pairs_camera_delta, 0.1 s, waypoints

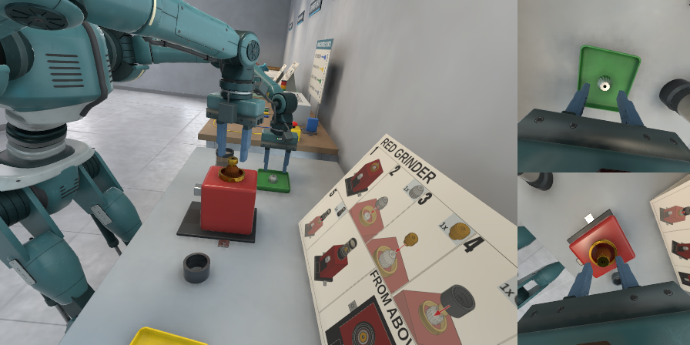R -57 -43 582, -10 90 43, 93 24 -29, 43. L 54 -16 867, -10 90 43, -99 -12 2, 50. Base. Camera 408, 11 -90 -43

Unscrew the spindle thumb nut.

R: position x=+0 y=+15 z=+12 rotation rx=+0.4 ry=+0.2 rz=-0.3 grip=-43 | L: position x=+0 y=+0 z=-1 rotation rx=+0.0 ry=-0.4 rz=-0.2 | base forward=+0 left=+0 turn_left=+0.0
